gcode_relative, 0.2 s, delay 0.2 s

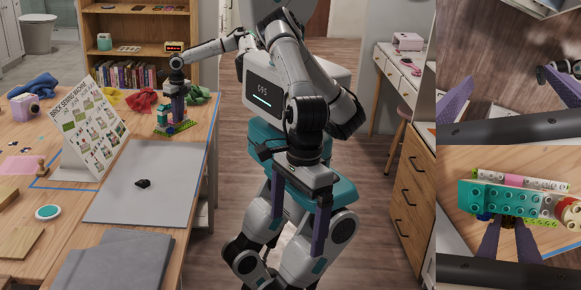R 161 -645 58, 0 0 -100, -91 -42 0, 24. L 355 471 287, 0 0 -100, 0 -100 0, 128. Base. Camera 838 1064 861, -41 -79 -45, -89 45 1

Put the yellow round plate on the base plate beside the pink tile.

T1 G91 G1 X0.1 Y0.2 Z-6.7 A0.0 B0.0 C0.0 S0.0
